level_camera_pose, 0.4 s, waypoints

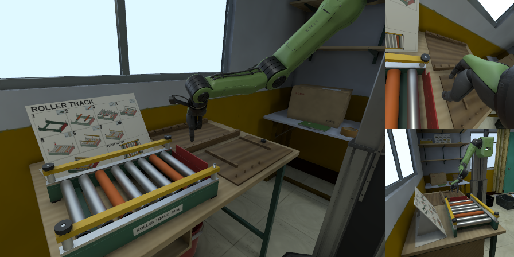R 8 289 721, 1 100 0, 0 0 100, 26, tips 15 18 124, 15 75 125, 7 43 74, -10 40 66. Base. Camera 445, 1 34 94, 100 -4 0
R502572430501600500500500600026t500500500i500500500m500500500r500500500 B500500500

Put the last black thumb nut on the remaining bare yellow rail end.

Rt499499500 B383509413
